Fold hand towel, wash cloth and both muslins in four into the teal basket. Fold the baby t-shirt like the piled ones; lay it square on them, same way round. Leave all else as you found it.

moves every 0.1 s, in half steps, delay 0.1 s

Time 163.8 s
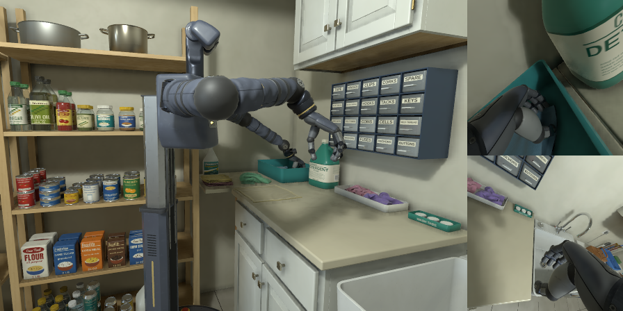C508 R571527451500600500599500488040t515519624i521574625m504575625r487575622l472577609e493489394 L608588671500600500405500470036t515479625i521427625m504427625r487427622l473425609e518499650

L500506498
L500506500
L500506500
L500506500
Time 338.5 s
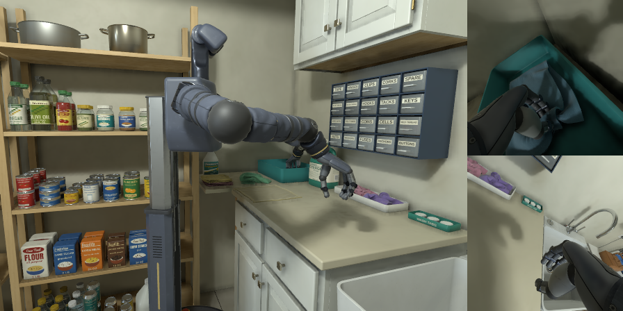C508 R581556451500600500600500496032t515524624i521570625m504570625r487570622l472572609e500501394 L606586678512599498533494406011t514471625i522443626m504445627r487452621l472451609e538502637

hold
L500502500
Lt502481495i499509497m500506497r500499501l500499501
Lt501491497i499499499m500497499r499491502l498490502
Lt501507499i499485500m500486500r499480502l498477502
Lt501516499i499478499m500475499r500472501l501470500
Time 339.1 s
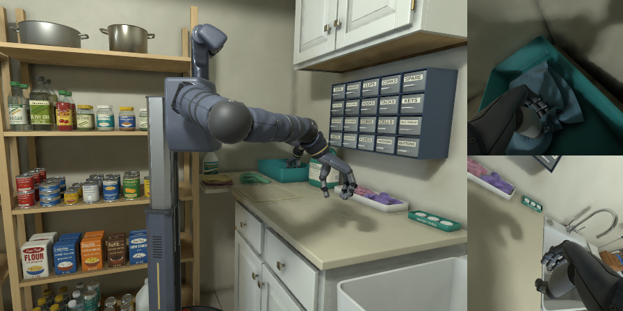C508 R581556451500600500600500496032t515524624i521570625m504570625r487570622l472572609e500501394 L606586678512599498533494406012t514471625i522442626m504443626r487451622l472448610e538502637

Lt500518500i499481499m500479499r501477499
Lt500515499i500488499m501484498r502485498l502489498
Li500496500m501491498r502486497l501496499
Lt500501500m501494499r501488498
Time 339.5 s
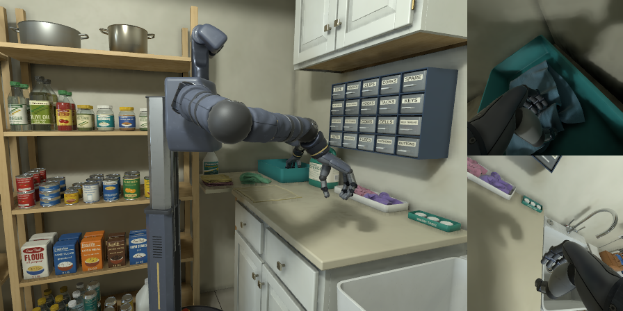C508 R581556451500600500600500496032t515524624i521570625m504570625r487570622l472572609e500501394 L606586678512599498533494406052t515487624i521420625m504420625r488423622l472419610e538502637

Lt500497500
Lt500494501i500501500m500498501r499503501l500504500
Lt500491500i500503500m499501501r499509502
Lt500488499i500506500m499503501r499509502
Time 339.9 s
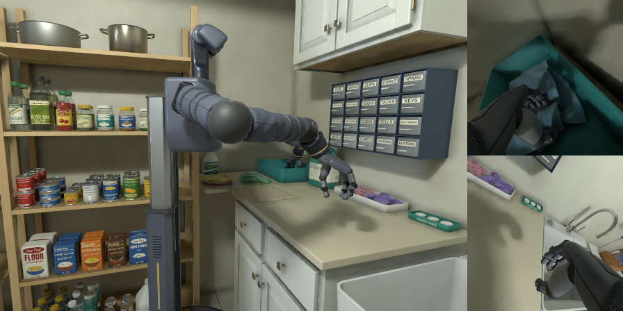C508 R581556451500600500600500496032t515524624i521570625m504570625r487570622l472572609e500501394 L606586678512599498533494406055t515487624i521420625m505415624r489413620l473418609e538502637

Lm500504501r499507501
Lm500504500r500505500l500502500
Lt500499500i500503499m500503500r500505500l500504500
Lt500501501i500502500m500503500r500505500l500504500
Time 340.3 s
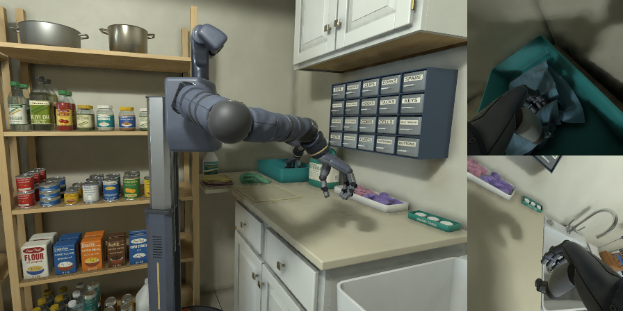C508 R581556451500600500600500496032t515524624i521570625m504570625r487570622l472572609e500501394 L606586679512599498533494406039t516476623i521425625m504419625r487423622l473422609e538502637

Lt500502501l500503500
Lr500503500
Lm500501500l500502500
Lr500502500
Lm500501500
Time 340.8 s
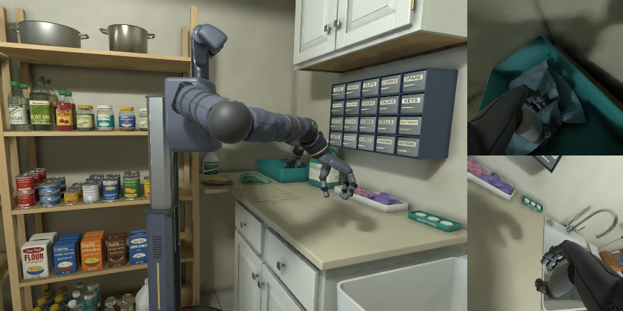C508 R581556451500600500600500496032t515524624i521570625m504570625r487570622l472572609e500501394 L606586679512599498533494406039t515478624i521426625m504422625r488428622l473427609e538502637

L502502498l500501500
hold
hold
hold
L498490500500502500500
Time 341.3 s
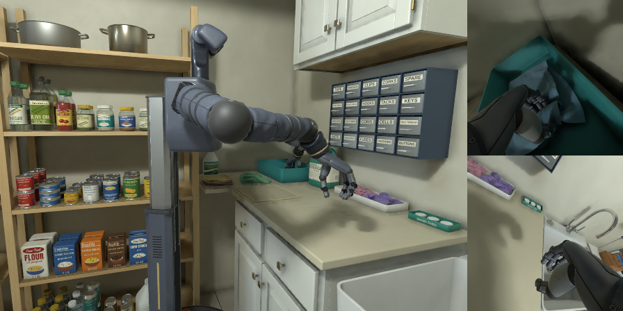C508 R581556451500600500600500496032t515524624i521570625m504570625r487570622l472572609e500501394 L606586678512599498533494406039t515478624i521426625m504422625r487429622l473428609e538502637

L496480499500504500500
L496474499502504500500
L496474499502504502500r500501500
L498472498502504502500
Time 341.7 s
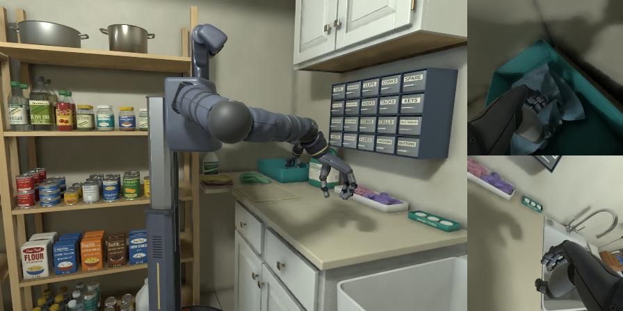C508 R581556451500600500600500496032t515524624i521570625m504570625r487570622l472572609e500501394 L605582678512599499531495405039t515478624i521426625m504423625r488429622l473428609e536499640

L496472499500504502500
L498472498500506500500t500506500i500496500r500492500l500492500
L498474498502506500500t500508500i500493500m500497500r500491500l500491500
L498484500r500491500l500492500
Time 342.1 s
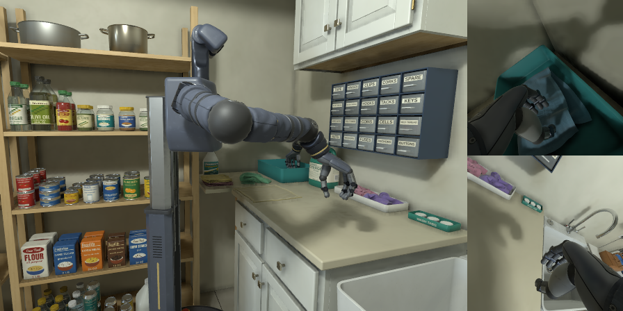C508 R581556451500600500600500496032t515524624i521570625m504570625r487570622l472572609e500501394 L605576678511599499527496404042t515481624i521424625m504422625r487426622l473423610e533496643

L498494500i500497500l500496500
hold
hold
hold
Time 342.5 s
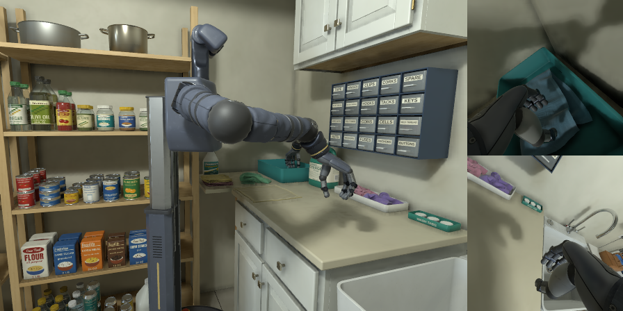C508 R581556451500600500600500496032t515524624i521570625m504570625r487570622l472572609e500501394 L605575678511599500527497404051t515486624i521420625m504420625r487420622l473417610e532494644

R500498500
R500490500e498490500 L500490500e504486500
R500476500e498476500 L500476500e504472498
R500460500e498460500 L500460500e502458498
R498450500e500450498 L498450500e500452500
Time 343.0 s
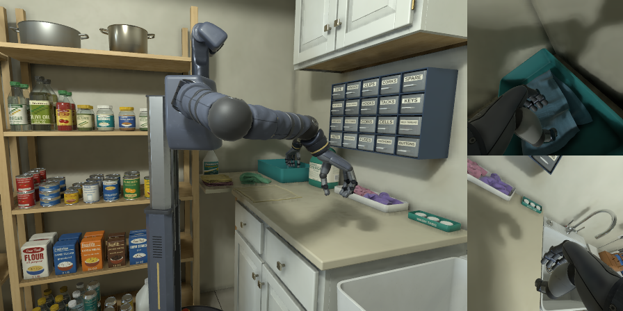C508 R581553451500600500600500496032t515524624i521570625m504570625r487570622l472572609e500499394 L605572678511599500527497404051t515486624i521420625m504420625r487420622l473417610e532491644

R498444500e500448498 L500442500e498448502
R498444500e500450498 L500442500e498450502
R500450500e500454498 L500452500e498454502
R502462500e500462500 L500464500e500464500
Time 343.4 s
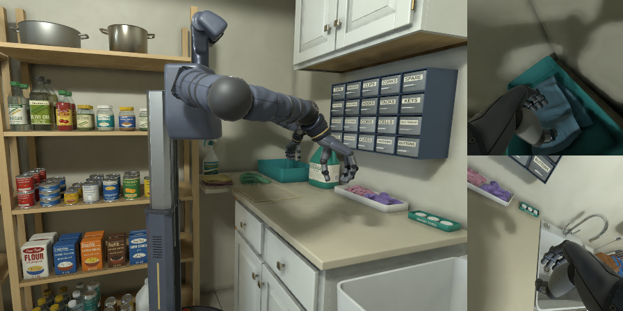C508 R581542451500600500600500496032t515524624i521570625m504570625r487570622l472572609e500488394 L605561678511599500527497404051t515486624i521420625m504420625r487420622l473417610e532480644

R500476500e498466500 L500476500e503468496
R500490500 L500488500
hold
hold
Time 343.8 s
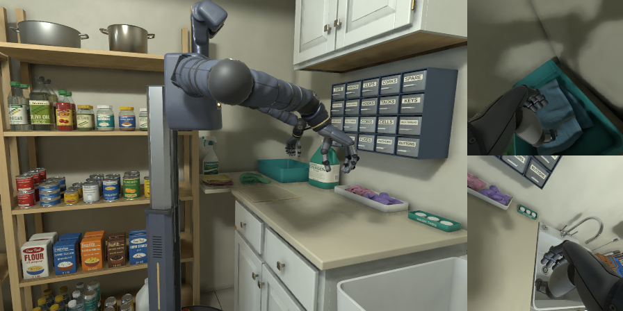C508 R581536451500600500600500496032t515524624i521570625m504570625r487570622l472572609e500481394 L605555678511599500527497404051t515486624i521420625m504420625r487420622l473417610e533474644

hold
hold
R493502523500496500500t500494500i500506500m500506500r500507500l500507500 L489496491500506502500t500502500i500499500m500499500r500498500l500499500
R488508546500494500500t500489500i500512500m500511500r500511500l501509500 L479492480500512504500
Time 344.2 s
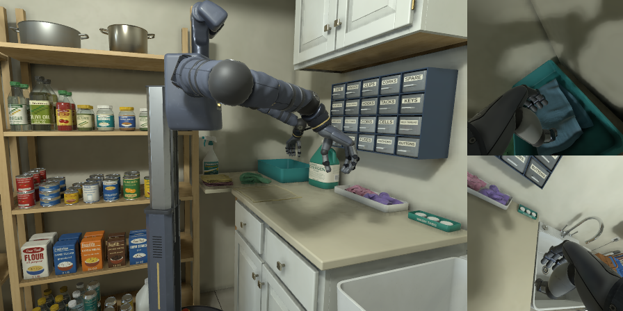C508 R581536451500600500600500496032t515524624i521570625m504570625r487570622l472572609e500481394 L605555678511599500527497404051t515486624i521420625m504420625r487420622l473417610e533474644

R483514561500494500500r500510500l501508500 L473492477502516504500
R484514564500494498500l500506500 L471494475502518504500i500499500
R484516568500492498500 L470496471502518504500
R483518571500492500500r500501500 L470496466502518504500
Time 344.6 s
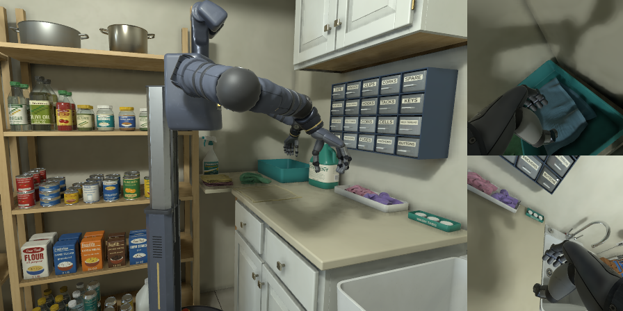C508 R578538463500600500600500500053t515513624i521581625m504581625r487581622l473582609e505485397 L600554673508600500516499401054t515488624i521419625m504419625r487418622l473416610e526471649

R481520573500492502500e540522531 L465496462502520504500
R481520575502492500500e543520537 L463498460503522506500
R484522579502492500500 L458502457500526504500
R482524581502492500500 L456504451498530502500
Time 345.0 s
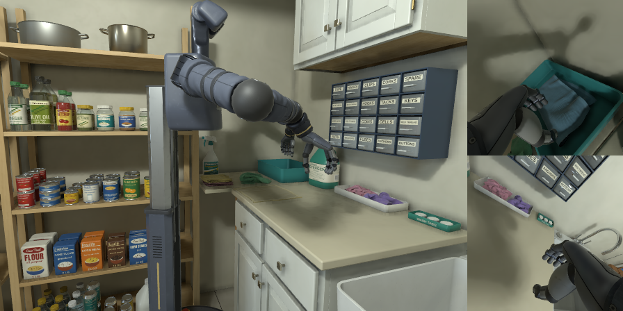C508 R574543479500600500600500506054t515512624i521582625m504581625r487582622l472584609e513490404 L592553665506600502501502400054t515488624i521419625m504419625r487418622l473416610e519469653

R482526583502490500500 L451506446496534502500
R480528585502490502500 L450510440496536502500
R482530585504492501500 L448514436496536500500
R482532585504492500500e534534560 L445516434498536500500
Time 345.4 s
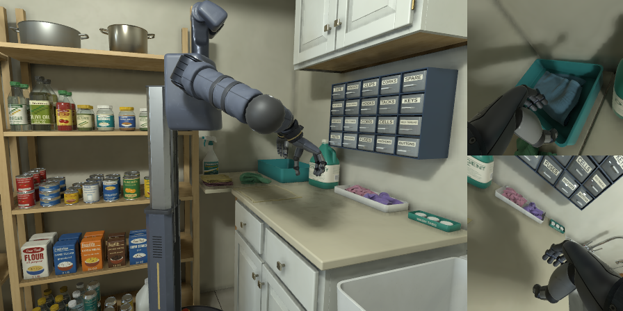C508 R570548497500600502599500513054t515512624i521582625m504581625r487582622l472584609e522498415 L582554653504600499476500403054t515488624i521419625m504419625r487418622l473416610e508469658

R482534585502490500500e532530563 L443520434498536502500
R483534587502490500500e528532565 L446522436496536502500
R482534585504490501500 L444522440496536500500
R482534585504490501500 L445524446496536500500
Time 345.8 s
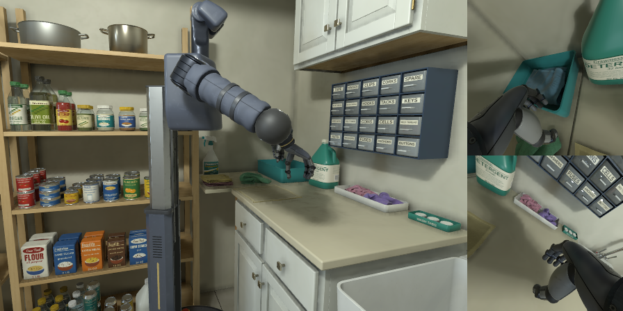C508 R567556515499600503598500520054t515512624i521582625m504581625r487582622l472584609e529505429 L570558639503600497451498413054t515488624i521419625m504419625r487418622l473416610e500469661

R480536585504492500500 L443524451496536500500
R478536585504492500500e511530571 L444526455498536498500
R479536587504492500500e509526573 L444530459498534496500
R481534587504494500500e503526576 L447532460498532496500
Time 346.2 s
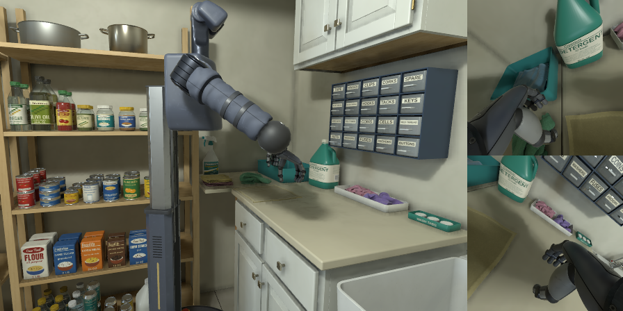C508 R562564534498600506596500526054t515512624i521582625m504581625r487582622l472584609e531513443 L558564628502600494429497429054t515488624i521419625m504419625r487418622l473416610e494470662

R480536583504494500500e499526573 L449534464498532496500
R481536577504492500500 L452538468496532497500
R482540565502492500500 L454540471498530498500
R487540554504494500500 L459542475498528498500
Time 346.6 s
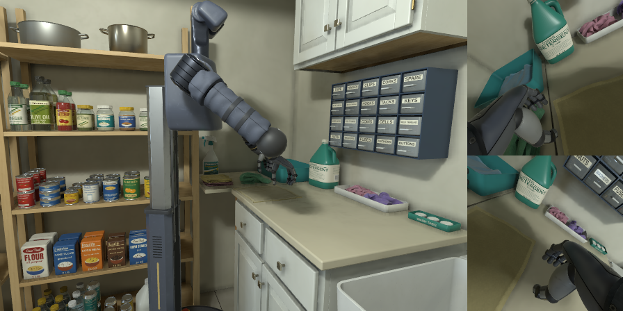C508 R558572552498600508595500532054t515512624i521582625m504581625r487582622l472584609e532518459 L547571620503600492414498449054t515488624i521419625m504419625r487418622l473416610e491470662

R489544540 L465544480498522498500
R491546527502498500500 L472546483498516498500e519522494
R494550519e487514522 L476550487e523534491
R496550513e486512518 L478550489500504500500e529536488
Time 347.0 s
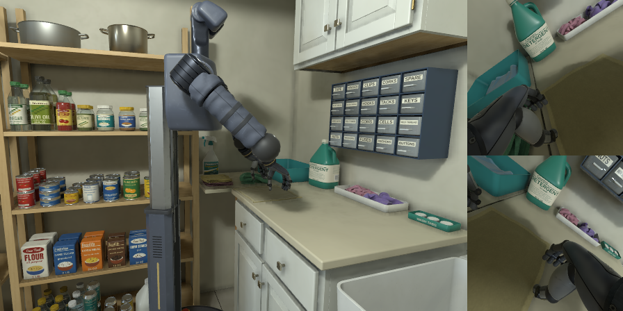C508 R556581562497600509594499535054t515512624i521582625m504581625r487582622l472584609e528523468 L539581615503599490407499464054t515488624i521419625m504419625r487418622l473416610e495474662

R497532506 L487532494
hold
R500500500
hold
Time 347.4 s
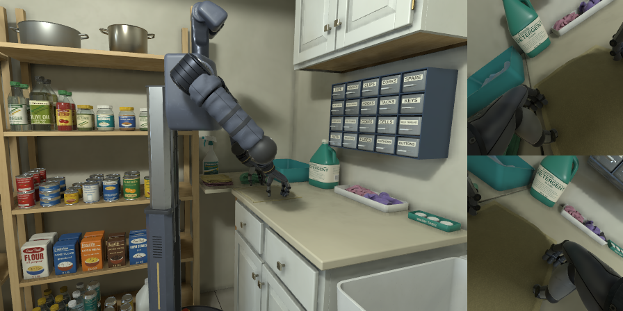C508 R555588564497599510594499535054t515512624i521582625m504581625r487582622l472584609e526525471 L536588614503599490406499466054t515488624i521419625m504419625r487418622l473416610e499479660

hold
hold
L500502500
R500502498 L500504498
L500504498
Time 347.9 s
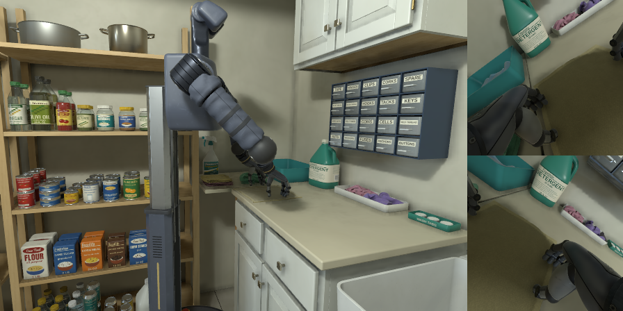C508 R555588564497599510594499535054t515512624i521582625m504581625r487582622l472584609e526525471 L536588614503599490406499465054t515488624i521419625m504419625r487418622l473416610e499479660

R500502500 L500504500
L500506500
R500502500 L500506500
L500504500
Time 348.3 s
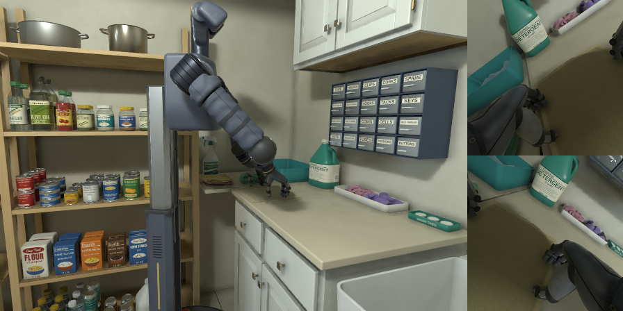C508 R555589564497599510594499535054t515512624i521582625m504581625r487582622l472584609e526525471 L536589614503599490406499466054t515488624i521419625m504419625r487418622l473416610e500479660

R500502500 L500504498
R500502500 L500504498
R498502500 L500506498
L500506500
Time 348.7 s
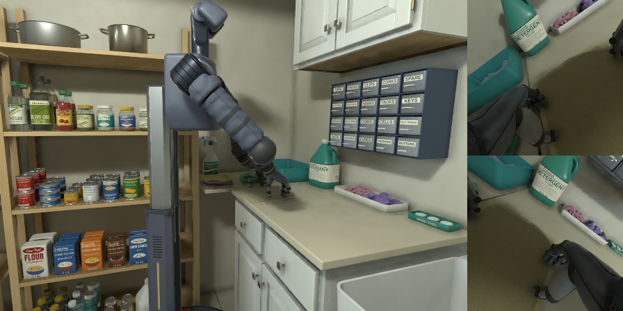C508 R555589564497599510594499535054t515512624i521582625m504581625r487582622l472584609e526525471 L536590614503599490406499465054t515488624i521419625m504419625r487418622l473416610e501480659

R500502500 L500504500
L500504500
hold
Lm500499501
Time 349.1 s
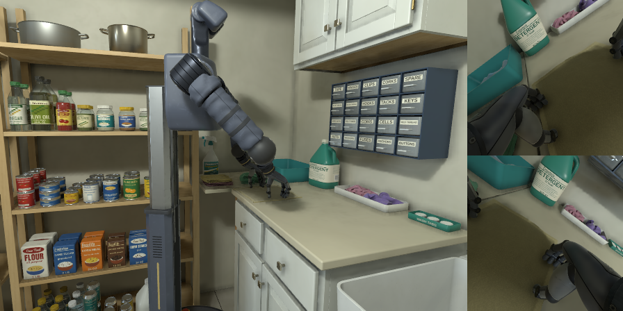C508 R555589564497599510594499535054t515512624i521582625m504581625r487582622l472584609e526525471 L536591614503599490406499465054t515488624i521419625m504419625r487418622l473416610e501481659

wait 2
R500502500 Lt499500500
L500504500
R500502500
R500504500 Lm499498501
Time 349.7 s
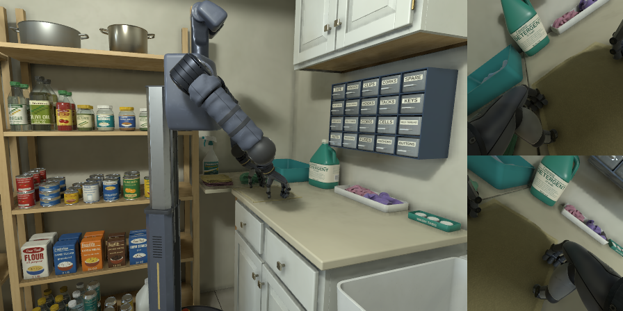C508 R555590564497599510594499535054t515512624i521582625m504581625r487582622l472584609e526525471 L536591614503599490406500465054t515488624i521419625m504419625r487418622l473416610e501481659

L500506500
R500502502
R500502502 L500504500m500498502
Lt500499500
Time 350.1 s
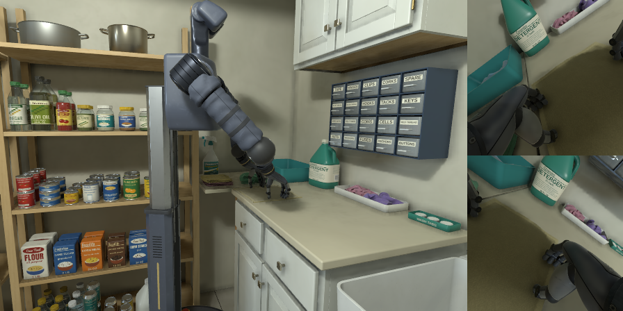C508 R555590564497599510594499535054t515512624i521582625m504581625r487582622l472584609e525525471 L536591613503599490406500465054t515488624i521419625m504419625r487418622l473416610e501481659

R502504500
Lm500497501
hold
Rm500501501
Rt500500501 L500506500m500497501
Rt500506500i500495500m500496500r500495500l500496500 Lt500495500i500505500m500505500r500505500l500504500
R500504500t500505500m500495500
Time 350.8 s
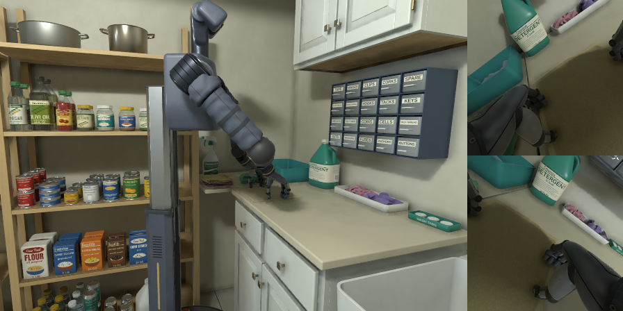C508 R555591564498599510594499535054t515512624i521582625m504581625r487582622l472584609e525526471 L536591613504599490406500465054t515488624i521419625m504419625r487418622l473416610e501481659

Rt500505500i500495500r500495500l500496500 Lt500495500i500505500r500505500
R500504502t500504500i500495500m500495500r500495500l500496500 Lt500496500i500505500m500505500r500506500l500503500
R500506500m500495500r500494500l500496500 Lt500496500i500505500m500505500r500506500l500503500
Rt500504500i500496500r500494500l500496500 Lt500496500i500505500r500506499l500503500
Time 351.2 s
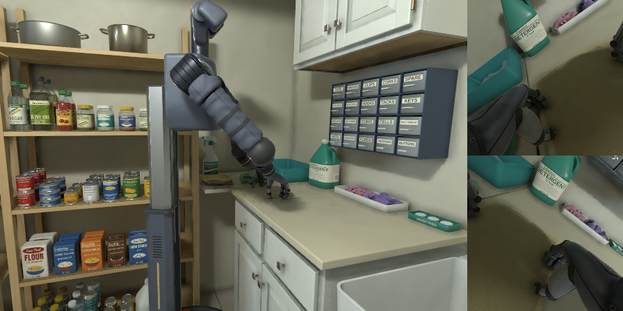C508 R555591564498599510594499535043t515518624i521576625m504576625r487576622l473579609e525526471 L537591613504599490406500465044t515483624i521424625m504424625r487424622l473421610e501481659

Rt500504500i500496500m500496500r500494500l500496500 Lt500496500i500505500m500504501r500506499l500503500
R500504500i500496500m500496500r500494500l500496500 Lt500496500i500505500m500504501r500506500l500504500
Rt500504500i500496500m500496500r500494500l500496500 Lt500496500i500506500m500504501
R500506500t500504500i500496500m500496501r500494500l500495500 L498506500t500495500i500506500m500504500r500505500l500504500
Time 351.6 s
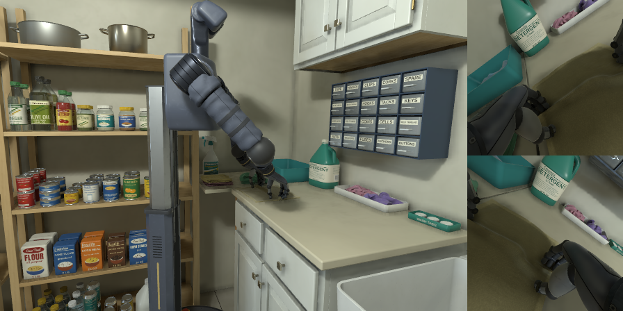C508 R555591564498599510594499535035t515521624i521571625m504571625r487568622l472573609e525526471 L537591613503599490406500465034t515479624i521430626m504429625r487432621l473425610e501481659

Rt499505500i500496500m500497501r500494500l500495500 Lt500495500i500506500m500504500r500505500l500504500
Rt499505500i500496500m500496501r500494500l500495500 Lt500495500i500506500m500504501r500505500l500504500
Rt500505500i500496500m500496500r500494499l500494500 Lt500495500i500506500m500504501r500505500l500505500
Rt500505500i500496500m500496500r500494499l500494500 Lt500494500i500507500m500504501r500505500l500505500
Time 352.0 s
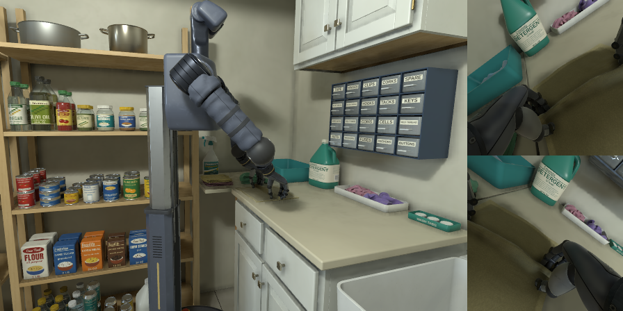C508 R555591564498599510594499535026t515525625i521566625m504566625r487561622l472567609e525526471 L536591613503599490406500465023t515474625i521437626m504435625r487438622l473430610e501481659

Rt500505500i500496500m500496500r500494500l500494500 Lt500494500i500507500m500504501r500505500l500505500
R500504500t500506500i500496500m500496501r500495500l500494500 Lt500494500i500507500m500504501r500505500l500506500
Rt500506500i500496500m500497501r500495500l500494500 Lt500494499i500508499m500504500r500505500l500506500
R500506500t500506499i500496500m499496500r500494500l500494500 Lt500493499i500508498m500504500r500505500l500506500
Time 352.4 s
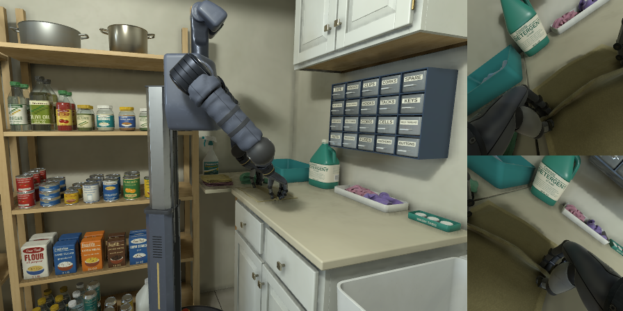C508 R555591564498599510594499535015t515530625i521561625m505560625r487554622l472560610e525526471 L536591613503599490406500465011t515469625i521444626m504441625r487444622l473436610e501481659

Rt500506499i500495500m499496500r500494500l500494500 Lt500493499i500508498m500504500r500506500l500506500
Rt499506499i500495500m500496500l500494500 L498504502m500504501r500506500l500506500
Rt499505500i500495500m500496501l500495500 Lt500499500i500502500m500503501l500506500
Rt499506500i500494500m500496501 L500506502m500504500l500506500
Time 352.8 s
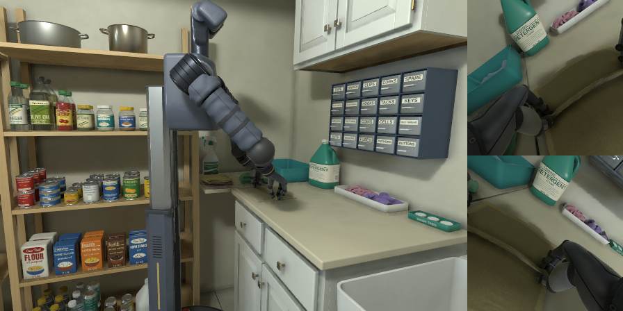C508 R555591564498599510594499535006t516535625i521556626m504555625r487548622l472552610e525526472 L536591613503599490406499465004t515466625i522449626m504446625r487451622l472444610e501481659

Rt499501499i500493499m500495500 Lm500505500l500505499
R500506498i500492498m500499500 L498506500
Rt500510497i499494498m500498499 Lt500495499i500501499m500502500
Rt501517496i499493497m500497498 Lt500489497i499505498m500500499
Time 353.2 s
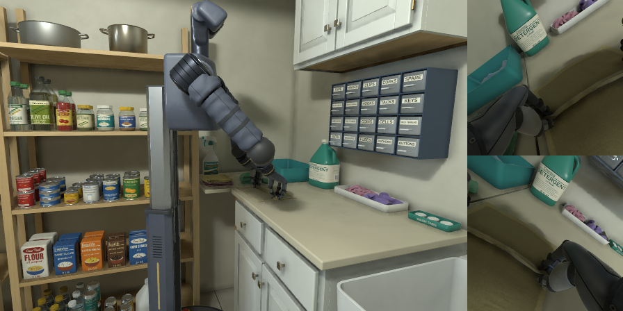C508 R555591564498599510594499535004t515533625i522552626m504552626r487547622l472549610e525526472 L537591613503599490406500465003t515468625i521449626m504450625r487453622l473451609e501481659

Rt501522494i499491496m500496498 Lt501483495i499508497m500501498
L498504500t501480493i499510496m500503498
Rm501496498 Lt501480494
R502508498 L500506502
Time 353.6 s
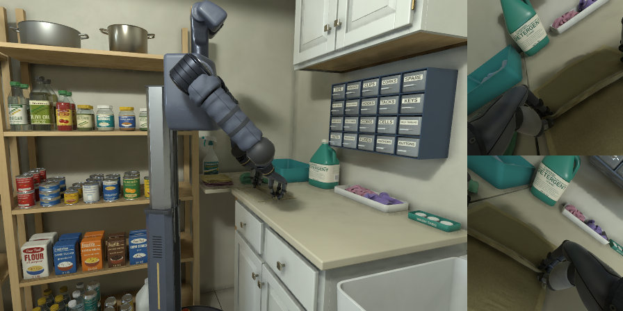C508 R555591564498599510594499535001t516537625i522553626m504552625r487547622l472549610e525526471 L536591613503599490406499465001t516467625i522451625m504450624r487453622l473451609e501481659

Rt501518494
hold
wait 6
R504494498e494508497 L504492501
R508480497500502502500e487512494 L510480503500502500500
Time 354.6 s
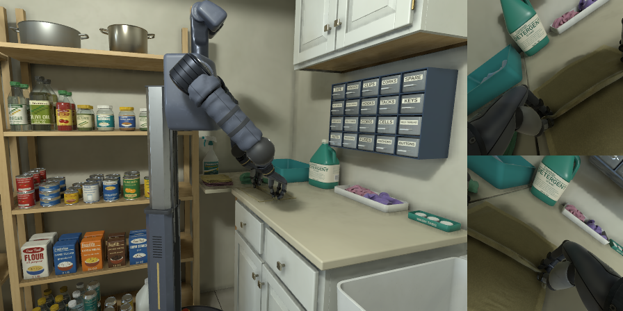C508 R555590564497599510594499535001t516537625i522553626m504552625r487547622l472549610e525526471 L536591613503599490406499466001t516466625i522451625m504450625r487453622l473451609e501481659

R509470495500504502500 L516468502500504498500
R509464495500506500500 L516462502500506498500
R511460493500506500500 L518460502500506500500
R511460493500506500500 L520460501500506500500
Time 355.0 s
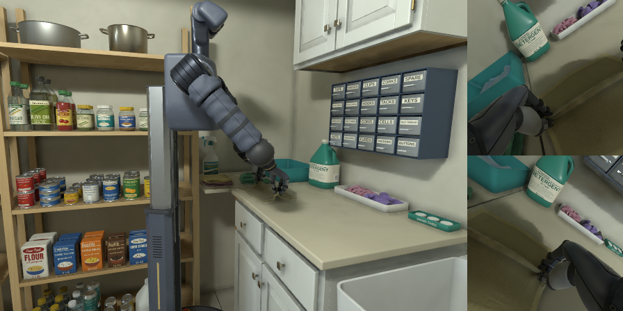C508 R557584563497599510595500532001t516537625i522553626m504552625r487547622l472549610e524527470 L540584614503599490405500468001t516466625i522451625m504450625r487453622l473451609e497477661

R513462492498508500500 L526460501500506500500
R513462492498508502500 L526462501500508500500
R513462494500510502500 L528462501500510500500
R515462492500512500500 L530462500502512498500
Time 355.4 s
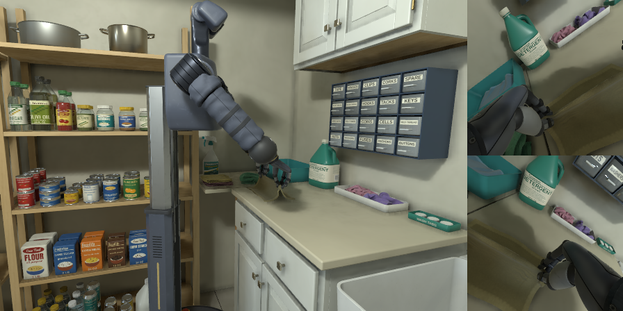C508 R559575562496599510596501526000t516538625i522553626m504552625r487547622l472549610e526525470 L545575614502599490404499474001t516466625i522451625m504450625r487453622l473451609e492472662

R513462490500512500500e512486501 L532462500502512498500
R513464490500512500500e514486500 L534464498500512500500
R515468490500512500500e512488502 L536466498500512500500
R515470492500510500500e516482502 L536468498500512500500
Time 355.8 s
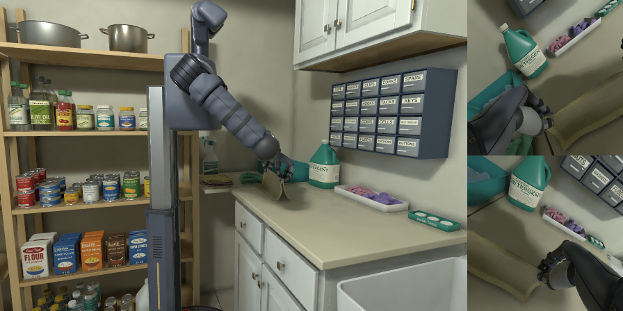C508 R562568560497599511599501517000t515538625i522553626m504552625r487547622l472549610e529522470 L552567613502599490402500482001t516466625i522450625m504450625r487453622l473451609e489469663

R513472492500510500500e516482502 L534472498500510500500
R513474490498510500500 L534474498500510500500
R511478493500508500500 L532478498500508500500
R509480493500508500500 L528482499500508500500
